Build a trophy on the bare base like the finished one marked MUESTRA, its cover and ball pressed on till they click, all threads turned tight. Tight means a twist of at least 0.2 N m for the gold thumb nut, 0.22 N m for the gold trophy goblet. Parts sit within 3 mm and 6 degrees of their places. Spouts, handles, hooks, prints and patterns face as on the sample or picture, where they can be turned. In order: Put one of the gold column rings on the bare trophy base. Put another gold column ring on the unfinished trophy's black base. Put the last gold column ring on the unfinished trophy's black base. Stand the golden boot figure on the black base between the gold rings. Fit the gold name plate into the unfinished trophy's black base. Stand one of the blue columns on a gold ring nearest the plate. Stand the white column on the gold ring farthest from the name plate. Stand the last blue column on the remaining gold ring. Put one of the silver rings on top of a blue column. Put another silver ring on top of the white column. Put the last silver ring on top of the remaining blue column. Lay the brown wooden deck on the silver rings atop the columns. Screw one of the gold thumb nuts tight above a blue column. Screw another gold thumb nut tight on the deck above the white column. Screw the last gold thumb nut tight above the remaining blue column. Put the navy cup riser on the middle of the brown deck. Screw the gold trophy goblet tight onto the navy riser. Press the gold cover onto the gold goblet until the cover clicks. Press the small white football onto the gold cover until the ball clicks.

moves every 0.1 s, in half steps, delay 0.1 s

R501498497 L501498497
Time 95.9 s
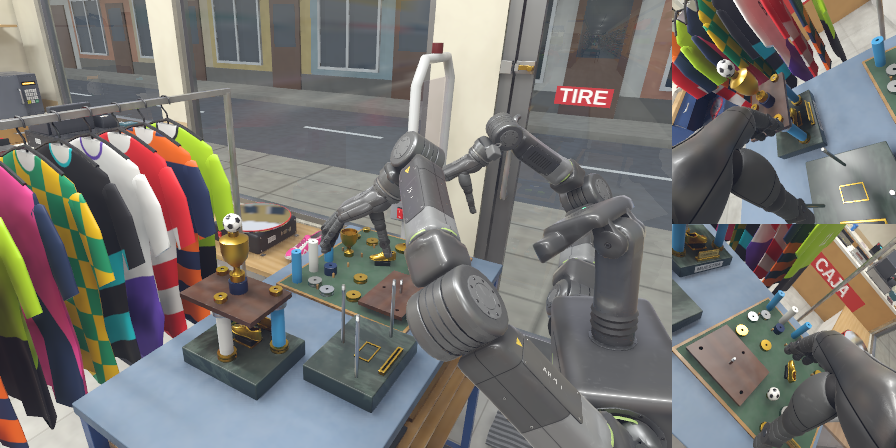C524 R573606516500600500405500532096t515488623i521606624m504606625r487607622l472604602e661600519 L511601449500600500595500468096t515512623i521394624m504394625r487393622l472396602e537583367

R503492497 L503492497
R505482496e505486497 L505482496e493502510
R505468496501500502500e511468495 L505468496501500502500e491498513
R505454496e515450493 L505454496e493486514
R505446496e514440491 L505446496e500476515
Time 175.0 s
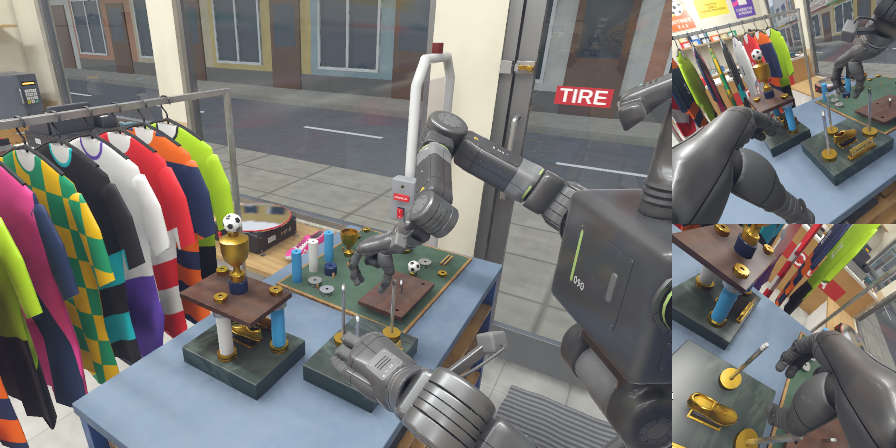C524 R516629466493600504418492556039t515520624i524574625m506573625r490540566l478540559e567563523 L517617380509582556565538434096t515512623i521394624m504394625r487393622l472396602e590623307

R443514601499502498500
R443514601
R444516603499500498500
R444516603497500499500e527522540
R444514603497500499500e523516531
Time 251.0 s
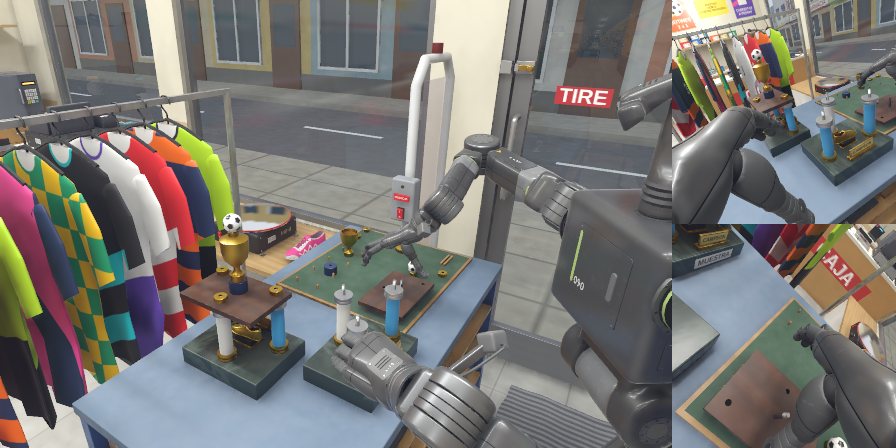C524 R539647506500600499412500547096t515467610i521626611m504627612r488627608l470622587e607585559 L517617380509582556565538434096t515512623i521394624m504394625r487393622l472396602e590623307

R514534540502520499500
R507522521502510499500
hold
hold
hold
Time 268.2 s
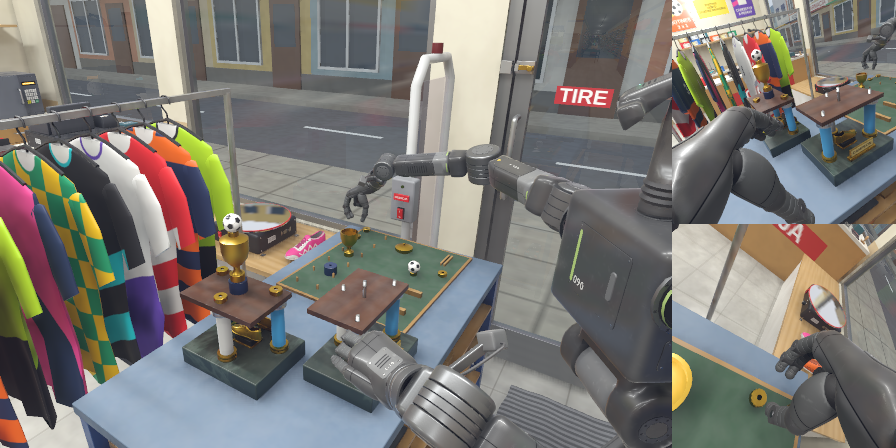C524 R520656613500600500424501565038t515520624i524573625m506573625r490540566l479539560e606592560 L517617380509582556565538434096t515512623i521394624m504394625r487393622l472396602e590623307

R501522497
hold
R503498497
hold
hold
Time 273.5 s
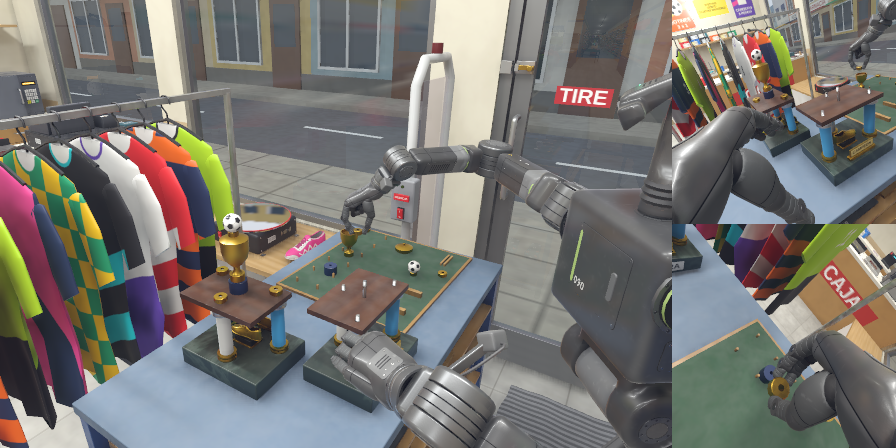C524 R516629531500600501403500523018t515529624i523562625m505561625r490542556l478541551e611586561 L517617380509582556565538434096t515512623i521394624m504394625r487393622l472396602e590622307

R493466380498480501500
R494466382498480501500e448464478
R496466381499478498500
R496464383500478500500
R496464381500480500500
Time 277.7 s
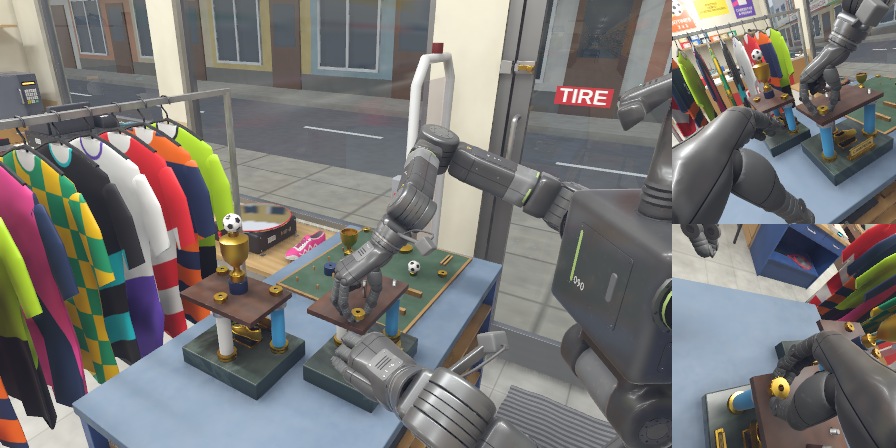C524 R511625430500600500402500479018t513529624i523562625m507562625r490543556l478541551e559567511 L517617380509582556565538434096t515512623i521394624m504394625r487393622l472396602e590622307

R501498502500542500500
R501498502500542500500
R501498502500540500500
R501498502500538500500
R501498502500526500500
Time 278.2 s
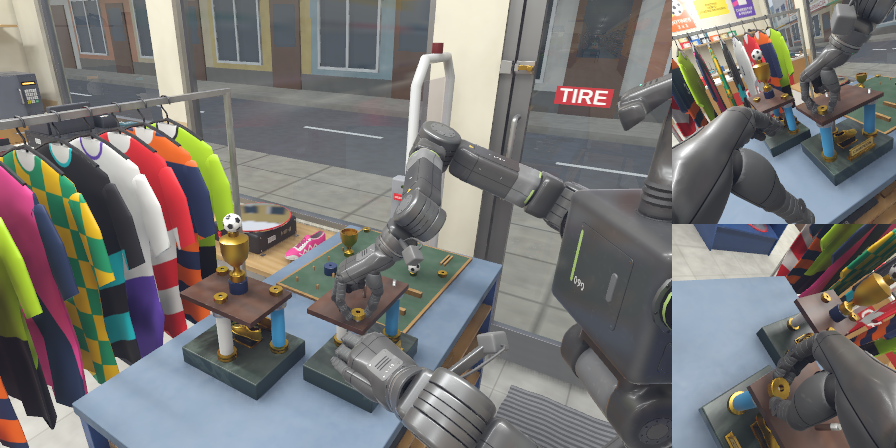C524 R511625431500600500401500514019t513528624i523562625m507562625r490543556l478541551e557564503 L517617380509582556565538434096t515512623i521394624m504394625r487393622l472396602e590622307

hold
Rt506519494
hold
hold
Rt502510498i499495499m499496499
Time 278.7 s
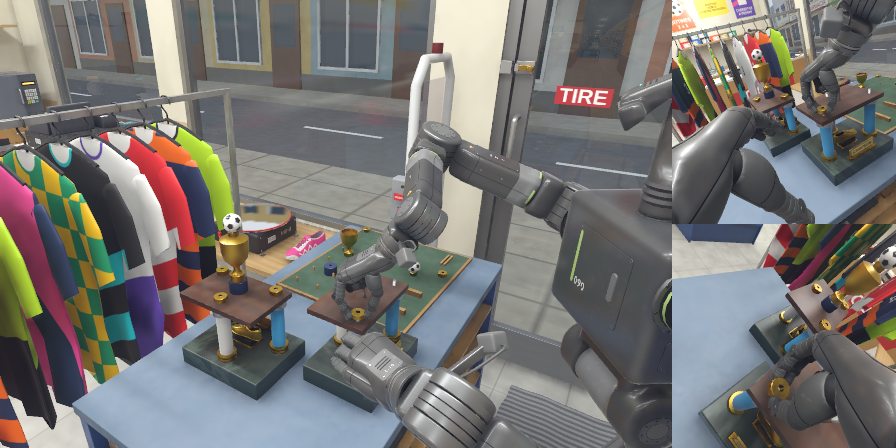C524 R511625431500600500402500519019t515528624i523562625m507561625r490543556l478541551e557564502 L517617380509582556565538434096t515512623i521394624m504394625r487393622l472396602e590622307

Rt499500500i500499500m500500501
Rt499499500i500501500m500501500
R499500503t500499500i500502500m501502500
R491498504t500499500i500502500m500503500
R483498506t500498500i500503500m500503500
R478498495t501494500i500508500m500509500r500498503l500500502
R476498482t502497499i500508500m500508500r500497504l500499503
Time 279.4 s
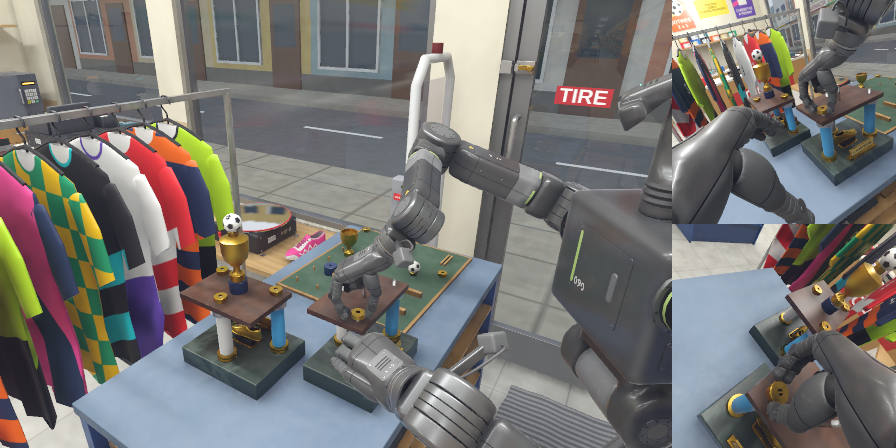C524 R508625431500600500402500519032t513519625i523566625m507566625r490543556l478541551e557565501 L518617380509582556565538434096t515512623i521394624m504394625r487393622l472396602e590622307

R473498479t503501499m499506500r500498506l501498506e493500470
R469500490t504505499r500500504
R471498509t503507499i500501500r500500503l500500503
R479498527t501505500r500500502l500500502
R492498541t499504500r500500502
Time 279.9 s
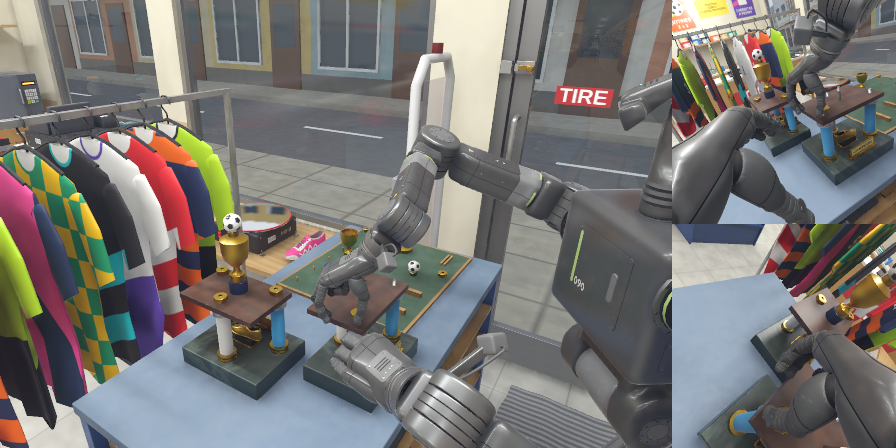C524 R501625428501600500402500519040t518518624i524573625m506573625r490540563l478540557e556565498 L517617379509582556565538434096t515512623i521394624m504394625r487393622l472396602e590622307

R505498544r500500502
R519500542t492500500r500500502l501500501
R530502532t490496501
R539502513t491492501
R539500493t495490501
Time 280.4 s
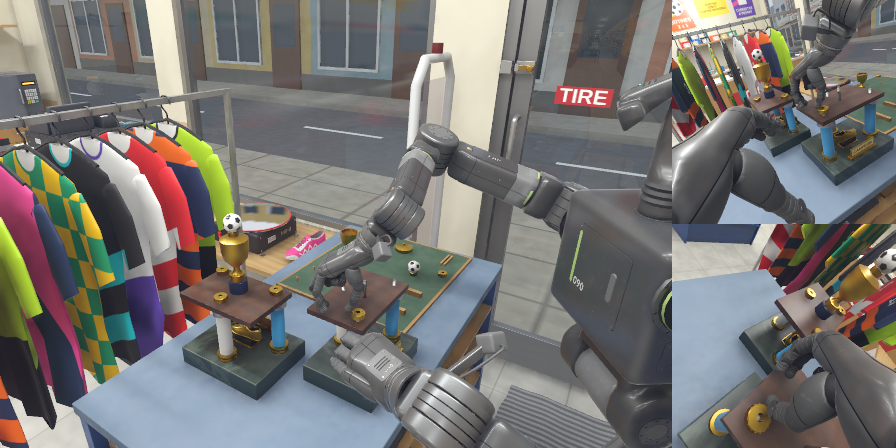C524 R503625437500600500402500519033t514525623i524573625m506573625r490540566l479539559e558565506 L517617380509582556565538434096t515512623i521394624m504394625r487393622l472396602e590622307

R526498475t500496501e498490481
R513498465t503500501
R497498466t503502500
R488498468t505503500
R475498479t506505500
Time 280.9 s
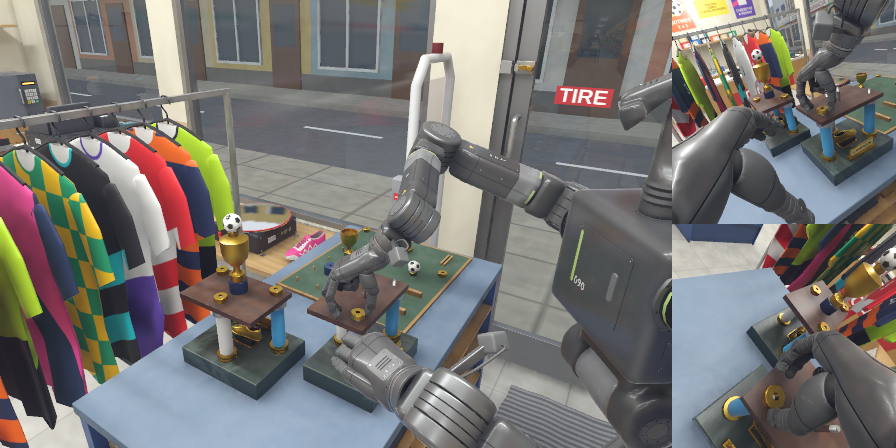C524 R507626430500600500402500519043t510515625i524573625m506573625r490540566l479539559e556564499 L517617380509582556565538434096t515512623i521394624m504394625r487393622l472396602e590622307

R467498491t506508500
R469498510t504510499
R475498527t502509499
R492498539t500505499
R504498542t497503499
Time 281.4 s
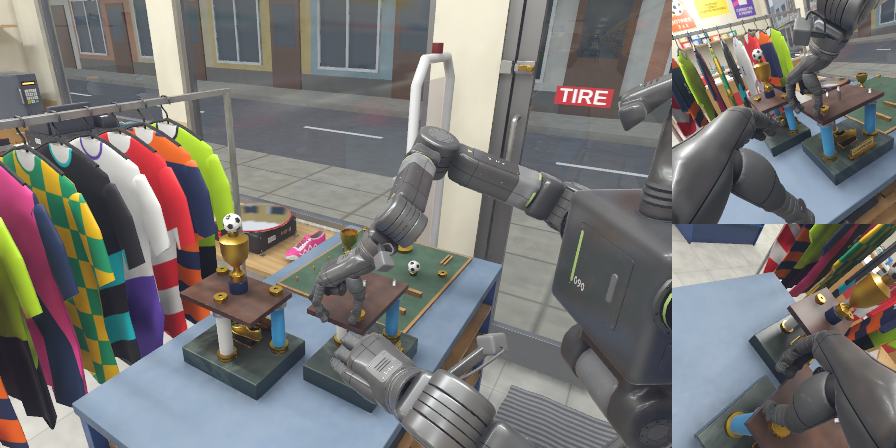C524 R501626430500600500402500519035t520524624i524573625m506573625r490540566l479539559e556566500 L517617380509582556565538434096t515512623i521394624m504394625r487393622l472396602e590622307

R519498537t495499500
R529500529t494495501e512490525
R535500510t494492501
R536500492t496491501
R528498476t498491501
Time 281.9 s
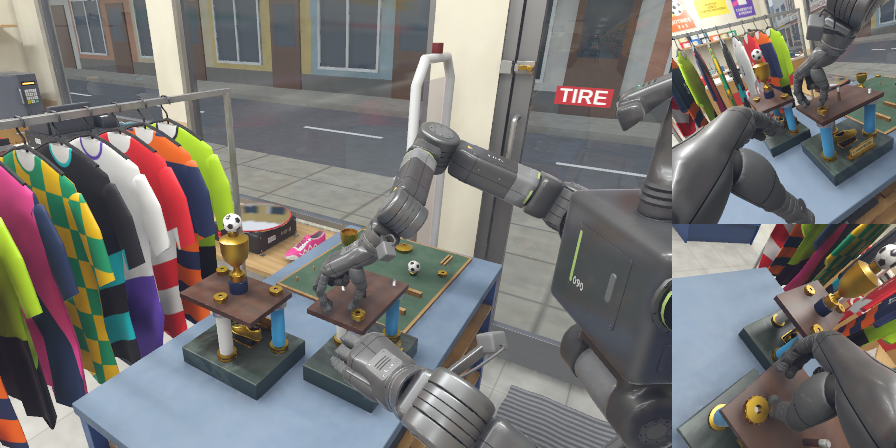C524 R505626436500600500402500519033t514525623i524573625m506573625r490540566l479539559e558564505 L517617380509582556565538434096t515512623i521394624m504394625r487393622l472396602e590622307

R515498466t500493501
R500498462t503494501
R488498464t505497501
R476498476t507501501
R470498492t507505500
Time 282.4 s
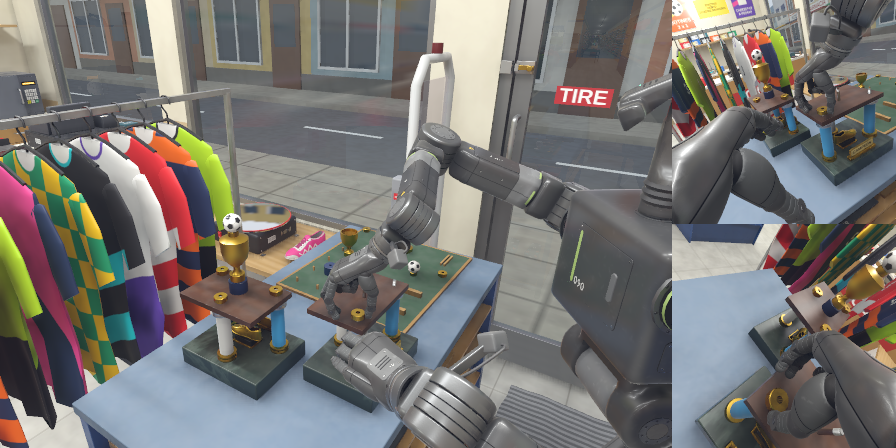C524 R506626429501600500402500519046t511512625i524573625m506573625r490540566l479539559e556565498 L518617380509582556565538434096t515512623i521394624m504394625r487393622l472396602e590622307

R470498512t504508500
R478498528t501507500
R491498537t499506500
R504498542t496505499e510494531
R518500540t492502499
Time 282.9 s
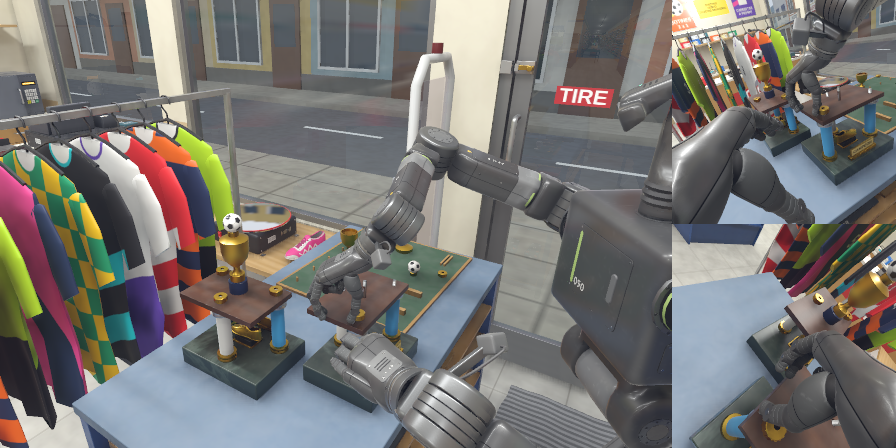C524 R500626431500600500402500519035t523523625i524573625m506573625r490540566l479539559e556566501 L517617380509582556565538434096t515512623i521394624m504394625r487393622l472396602e590622307

R531500530t490497500
R538502511t492494501
R537500494t494491501
R527498477t499494500
R514498467
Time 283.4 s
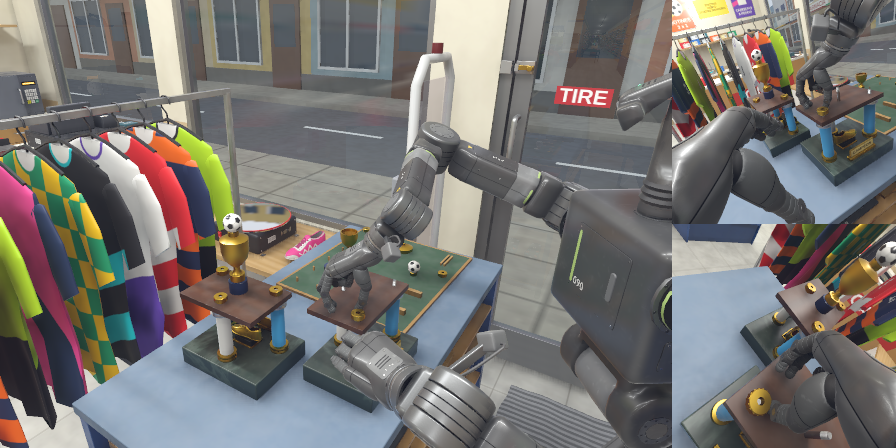C524 R507626435500600500402500519037t511522624i524573625m506573625r490540566l479539559e558564504 L518617380509582556565538434096t515512623i521394624m504394625r487393622l472396602e590622307

R498500463t503498500
R487498466t505500501
R475498479t507503501
R468498493t507507500
R469498510t505509500
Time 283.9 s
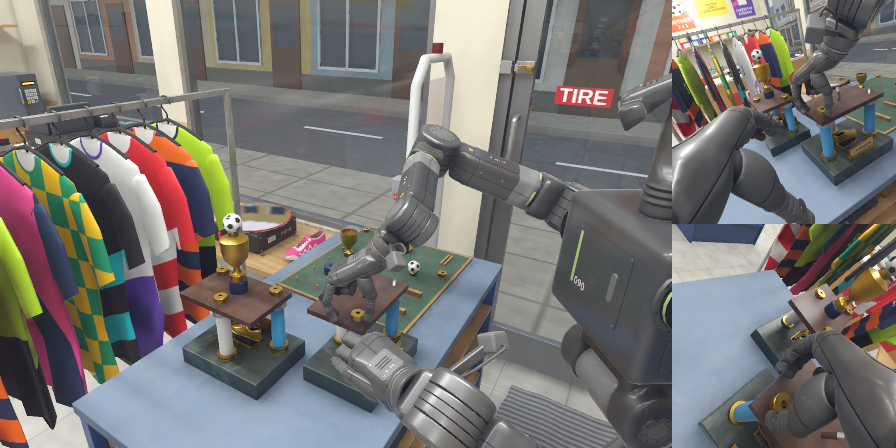C524 R505626428501600500402501519046t514513625i524573625m506573625r490540566l479539559e555566498 L517617380509582556565538434096t515512623i521394624m504394625r487393622l472396602e590622307

R475498527t502510499e503498512
R490498540
R504498542t497504499
R518498540t494501500
R529500530t492496501
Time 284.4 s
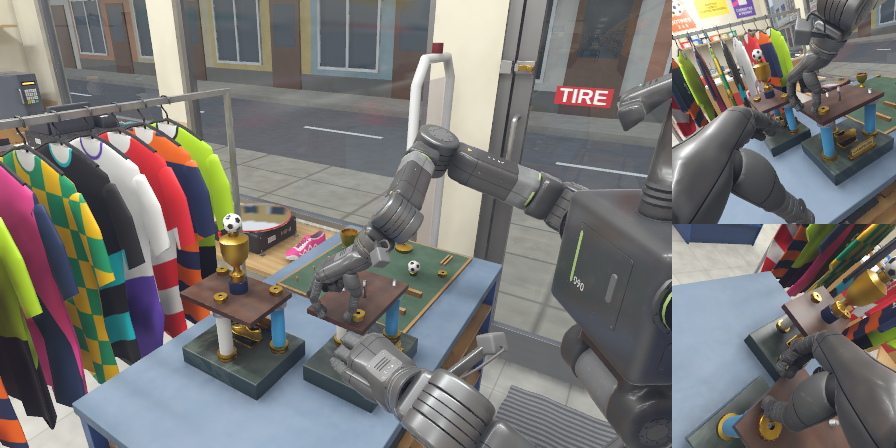C524 R501626433500600500402500519031t522528623i524573625m506573625r490540566l479539559e557565503 L517617380509582556565538434096t515512623i521394624m504394625r487393622l472396602e590622307

R536502512t492493501
R537502494t494491501
R527500477t497491501
R514498467t500494500
R498498463t502496500
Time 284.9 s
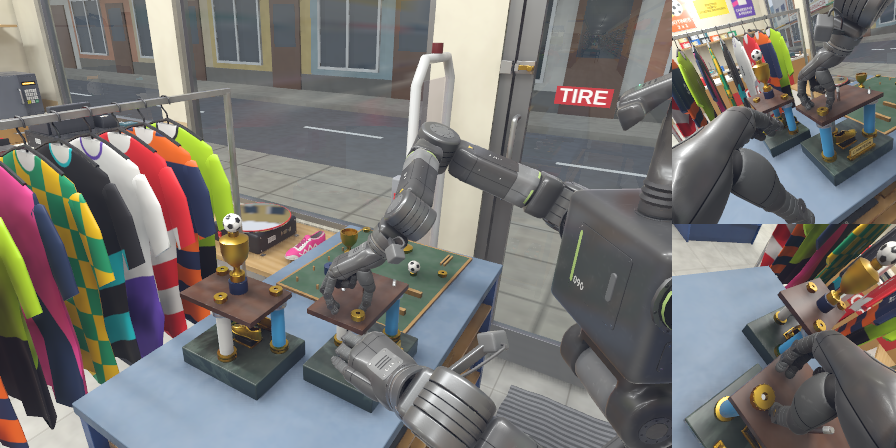C524 R507626434500600500402500519039t510519624i524573625m506573625r490540566l479539559e557565503 L518617380509582556565538434096t515512623i521394624m504394625r487393622l472396602e590622307

R487498466t504499500
R475498479t506502501
R470498492t506506500
R470498512t505509500e499500498
R477498526t503510499
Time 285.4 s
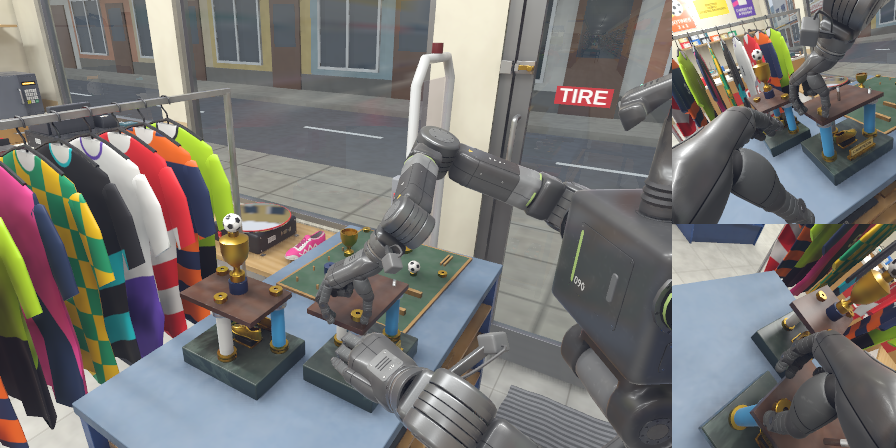C524 R503626427501600500402501518045t516513625i524573625m506573625r490540566l479539559e555566497 L517617379509582556565538434096t515512623i521394624m504394625r487393622l472396602e590622307

R490496540t500508499
R503498545t497506499
R517498543t493504500
R529500533t491498501
R535502515t492494501
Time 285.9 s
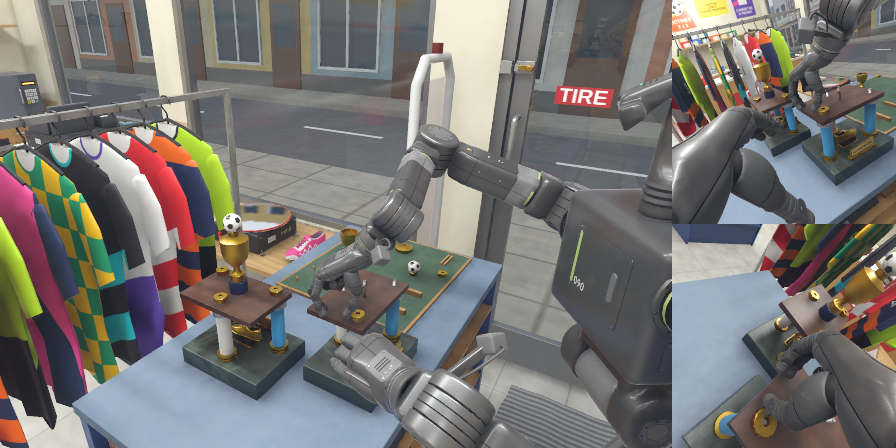C524 R502626435500600500402500519029t519530623i524573625m506573625r490540566l479539559e557565504 L517617380509582556565538434096t515512623i521394624m504394625r487393622l472396602e590622307

R535502495t494491501
R527500477t498492501
R516498468t500494501
R519498474t503496501
R524496485t505499500
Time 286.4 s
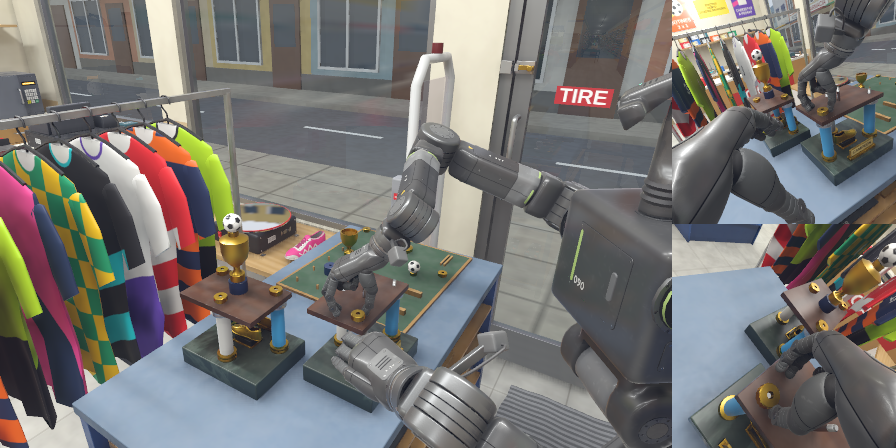C524 R508626432500600500402500519040t509518624i524573625m506573625r490540566l479539559e557565502 L517617380509582556565538434096t515512623i521394624m504394625r487393622l472396602e590622307

R521496497t505501500e503492497
Rt502502500e504492498
Rt501502500
hold
hold
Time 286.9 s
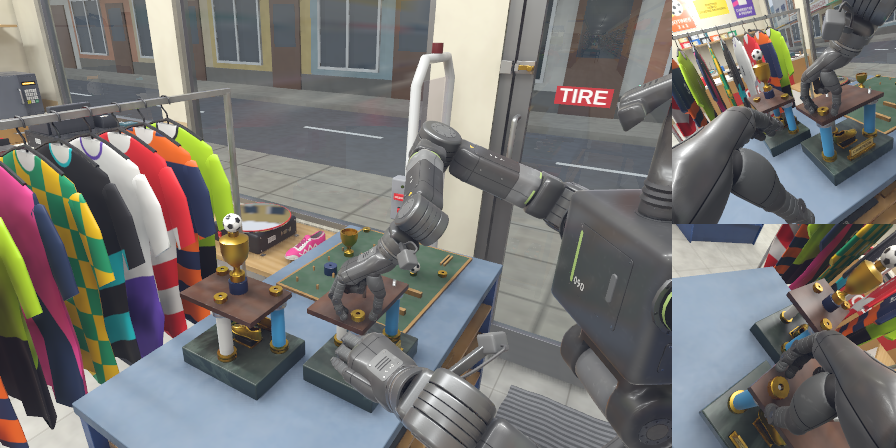C524 R511626431500600500402500519039t515520625i524573625m506573625r490540566l479539559e557564502 L517617380509582556565538434096t515512623i521394624m504394625r487393622l472396602e590622307

R488500503
R478500504
R473500495
R476498482
R474498481t501505499
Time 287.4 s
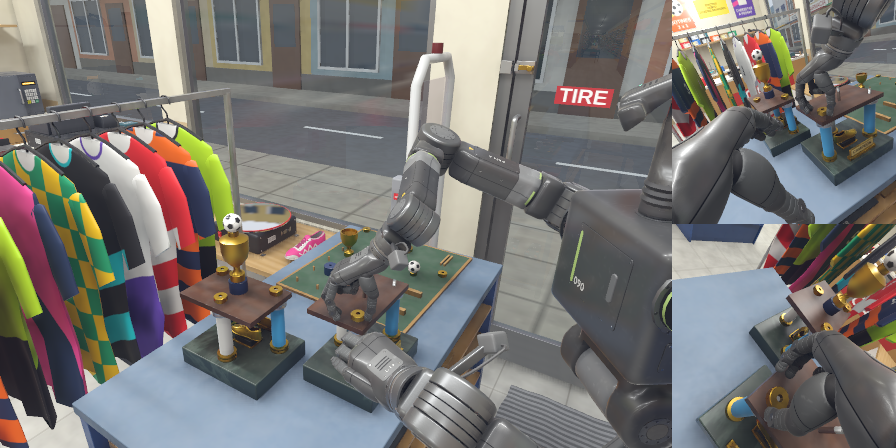C524 R507626429501600500402501519044t513514625i524573625m506573625r490540566l479539559e556565499 L518617380509582556565538434096t515512623i521394624m504394625r487393622l472396602e590622307

R468498493t502508499
R470498512t501509499
R475498527t500509499
R490498540t498508499
R503498545
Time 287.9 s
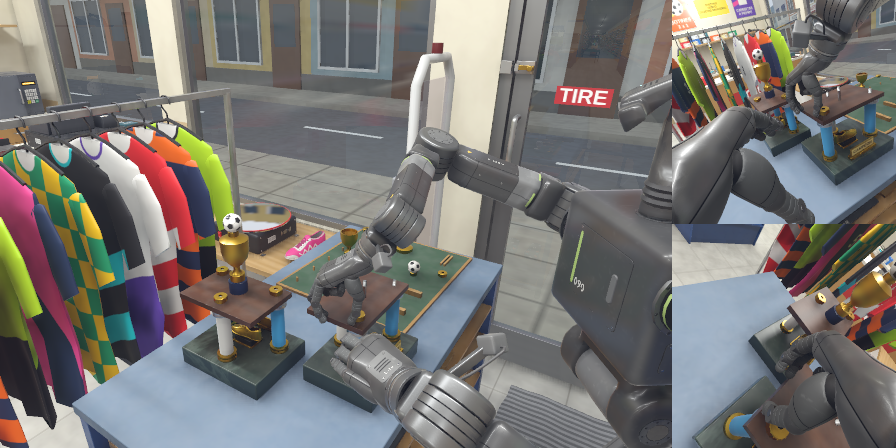C524 R500626431500600500402500519034t520524624i524573625m506573625r490540566l479539559e556567500 L517617380509582556565538434096t515512623i521394624m504394625r487393622l472396602e590622307

R520498539t494501500e512488532
R530498528t494497501e512488525
R535498510t495494501
R532500494t498494501
R522498477t500494501
